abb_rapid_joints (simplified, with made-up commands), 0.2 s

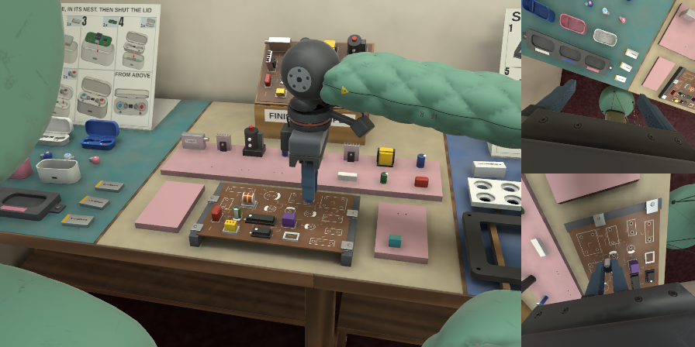R joints 90 52 -84 121 -88 95 -13, 656 -191 889, 1 0 -100, -99 13 -1, 14. L joints 92 54 -64 111 102 -115 60, 679 293 1086, 0 0 -100, 0 -100 0, 110. Torso joints 504. Camera -57 -213 1350, 85 12 -52, 12 -99 -4
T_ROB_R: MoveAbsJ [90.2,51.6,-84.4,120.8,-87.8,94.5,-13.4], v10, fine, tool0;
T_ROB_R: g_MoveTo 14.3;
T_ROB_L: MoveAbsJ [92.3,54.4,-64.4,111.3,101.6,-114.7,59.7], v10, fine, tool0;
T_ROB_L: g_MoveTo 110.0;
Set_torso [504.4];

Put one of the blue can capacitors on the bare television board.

T_ROB_R: MoveAbsJ [89.6,52.0,-84.5,122.1,-87.8,94.3,-12.6], v80, fine, tool0;
T_ROB_R: g_MoveTo 0.0;
